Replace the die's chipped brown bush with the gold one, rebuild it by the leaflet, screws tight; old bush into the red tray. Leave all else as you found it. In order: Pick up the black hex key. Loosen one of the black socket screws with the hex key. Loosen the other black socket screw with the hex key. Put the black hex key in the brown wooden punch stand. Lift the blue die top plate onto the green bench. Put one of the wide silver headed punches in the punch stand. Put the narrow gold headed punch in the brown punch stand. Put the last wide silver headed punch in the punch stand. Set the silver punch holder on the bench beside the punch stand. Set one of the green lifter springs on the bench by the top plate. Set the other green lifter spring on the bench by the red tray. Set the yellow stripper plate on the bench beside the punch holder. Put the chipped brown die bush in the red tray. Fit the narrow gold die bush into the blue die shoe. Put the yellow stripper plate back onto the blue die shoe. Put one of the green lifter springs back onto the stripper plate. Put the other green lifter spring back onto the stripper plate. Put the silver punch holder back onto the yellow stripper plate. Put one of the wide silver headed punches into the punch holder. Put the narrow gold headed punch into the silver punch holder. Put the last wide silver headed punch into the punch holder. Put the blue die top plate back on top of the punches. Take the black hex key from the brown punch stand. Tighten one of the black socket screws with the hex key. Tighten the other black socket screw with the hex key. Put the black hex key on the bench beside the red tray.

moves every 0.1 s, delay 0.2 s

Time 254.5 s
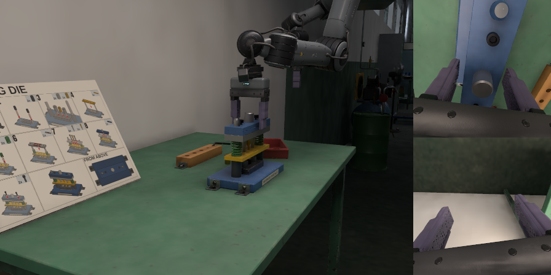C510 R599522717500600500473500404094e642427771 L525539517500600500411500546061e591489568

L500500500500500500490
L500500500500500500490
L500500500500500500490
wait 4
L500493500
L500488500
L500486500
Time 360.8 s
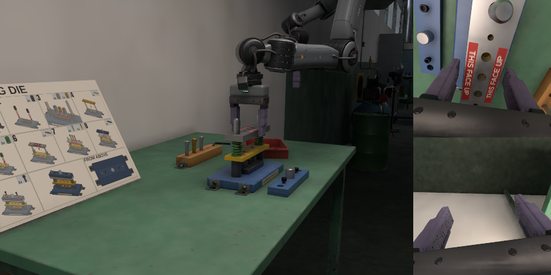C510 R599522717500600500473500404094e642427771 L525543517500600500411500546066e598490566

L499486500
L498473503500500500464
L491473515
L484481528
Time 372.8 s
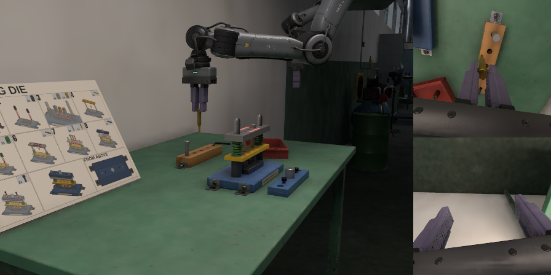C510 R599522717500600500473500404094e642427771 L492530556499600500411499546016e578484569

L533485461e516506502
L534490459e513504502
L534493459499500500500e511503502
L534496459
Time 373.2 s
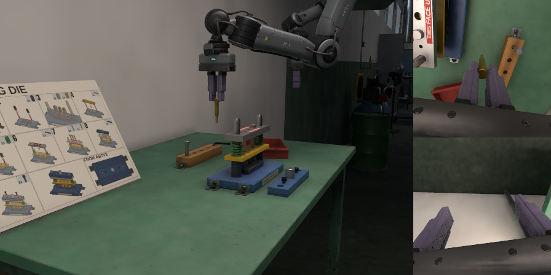C510 R599522717500600500473500404094e642427771 L505522540500600500411500546016e585487573

L534498460
L529499466
L521499474
L511500486
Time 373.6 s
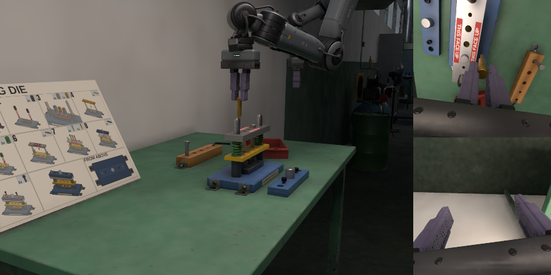C510 R599522717500600500473500404094e642427771 L520520523499600499411500546016e589488574

hold
L500500500
hold
L500501500
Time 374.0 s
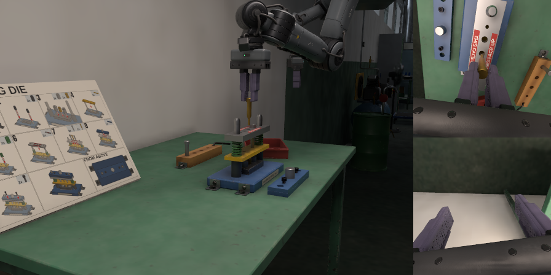C510 R599522717500600500473500404094e642427771 L524520518500600499411500546016e590488573

L500508500
L500516500
L500520500
L500521500
L500521500
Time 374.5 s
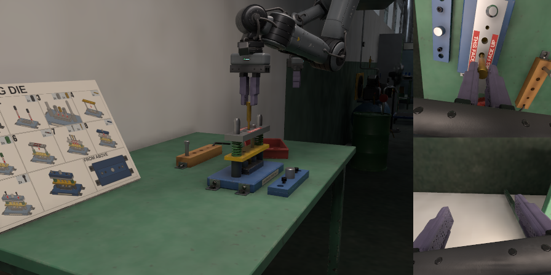C510 R599522717500600500473500404094e642427771 L525524518500600499411500546016e591488572

L500522500
L500522500
L500519500
L500511500
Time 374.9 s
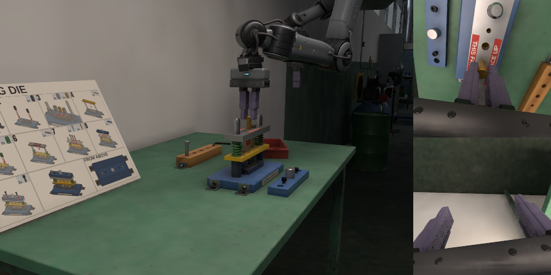C510 R599522717500600500473500404094e642427771 L524534518500600499411500546016e595489569

hold
L500500500
hold
L500501500500500500514
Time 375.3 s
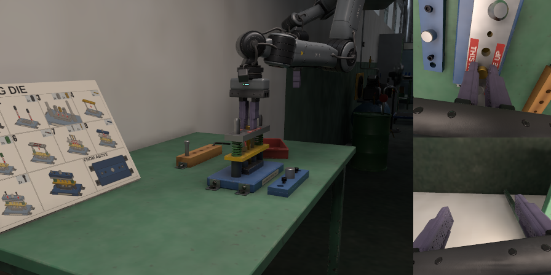C510 R599522717500600500473500404094e642427771 L524539517500600499411500546016e597490567

hold
hold
hold
hold
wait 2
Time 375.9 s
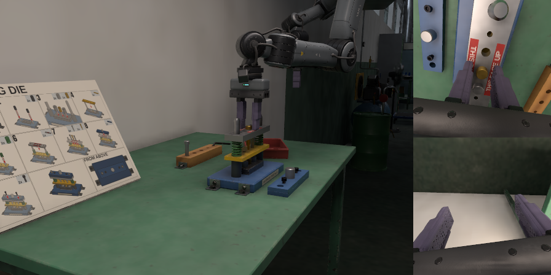C510 R599522717500600500473500404094e642427771 L524539518500600499411500546030e597490567

hold
L499486501
L495473505
L481476515
L469486525
L462495531
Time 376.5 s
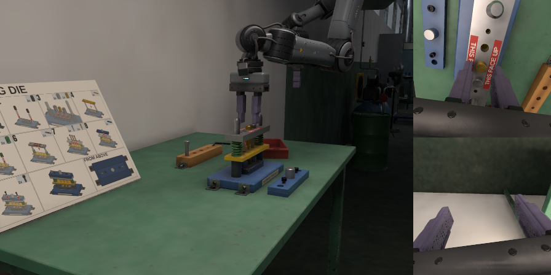C510 R599522717500600500473500404094e642427771 L524533518499600499411500546030e595489569

L459500533
L457504534
L457506535501500500500
L459510534
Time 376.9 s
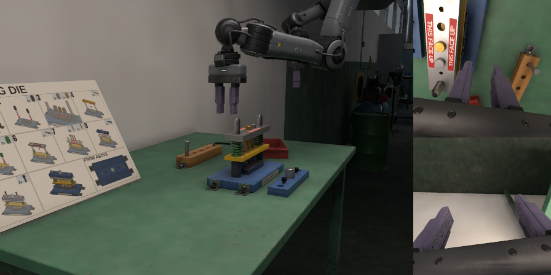C510 R599522717500600500473500404094e642427771 L508530531500600499411500546030e587487568

L460514533
L465521529
L472526523
L483528514
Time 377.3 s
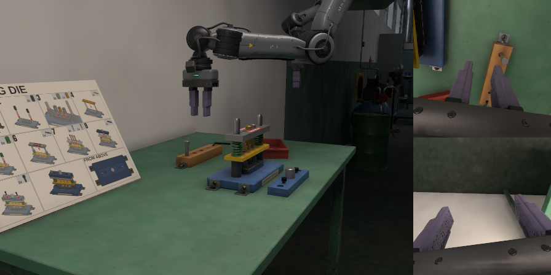C510 R599522717500600500473500404094e642427771 L490535546500600499411501546030e576483564

L492525506
L497515502
L499505501
hold
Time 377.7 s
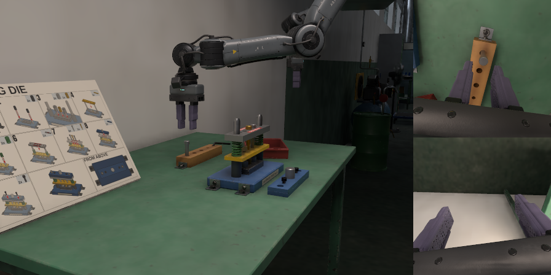C510 R599522717500600500473500404094e642427771 L481546553500600499411501546030e569479561

hold
L500509500
L500518500
L500520500
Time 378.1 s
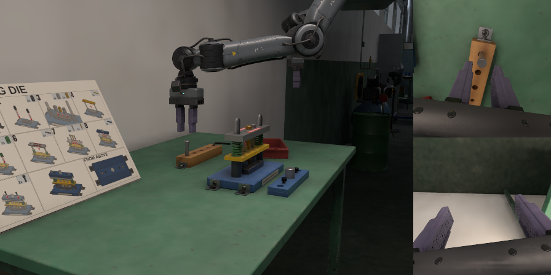C510 R599522717500600500473500404094e642427771 L481547553500600500411500546030e569479560

L500517500
L500510499
L500504499
L500501500
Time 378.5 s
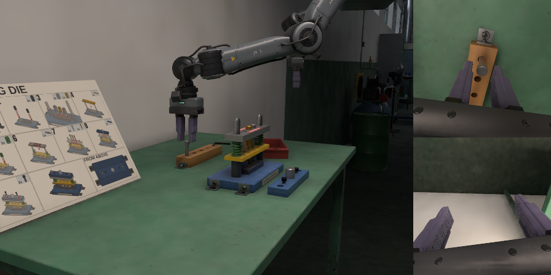C510 R599522717500600500473500404094e642427771 L481555553500600500411500546030e567478559

hold
L500500500500500500470
L500500500
hold
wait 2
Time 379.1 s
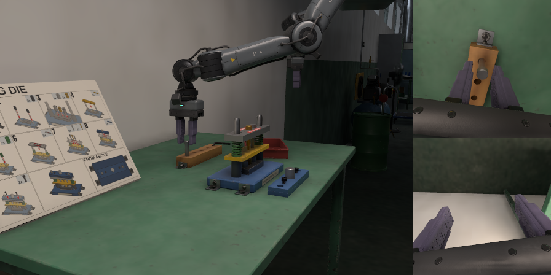C510 R599522717500600500473500404094e642427771 L481556553500600500411500546030e567477559

hold
hold
hold
L500486500
L501471500
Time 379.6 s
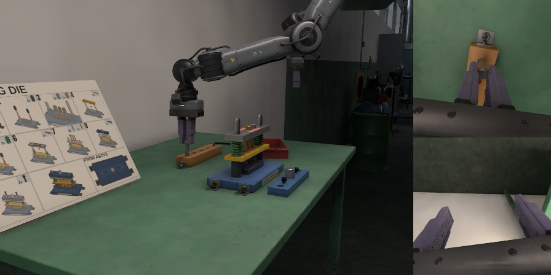C510 R599522717500600500473500404094e642427771 L481556553500600500411500546016e567477559

L503460497
L505456494
L510459489
L516464483
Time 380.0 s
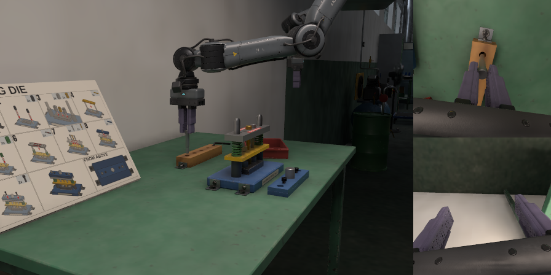C510 R599522717500600500473500404094e642427771 L482545552499600500411500546016e570479561

L523469476
L528474470e516508508
L532480466
L535485464
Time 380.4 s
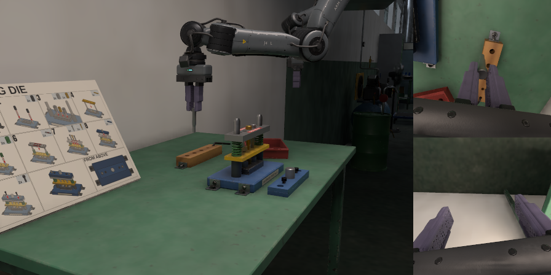C510 R599522717500600500473500404094e642427771 L488529545499600500411499546016e574482565

L536490463
L536493462
L536496461
L535498462499500500500
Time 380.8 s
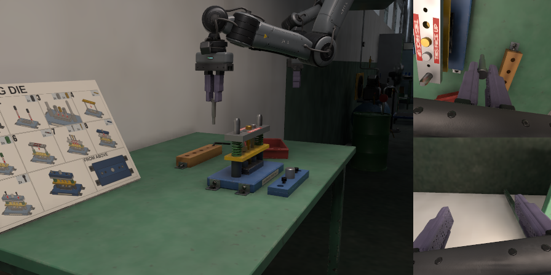C510 R599522717500600500473500404094e642427771 L503522530499600500411499546016e581485568

L529499469
L522500477
L512500487
hold
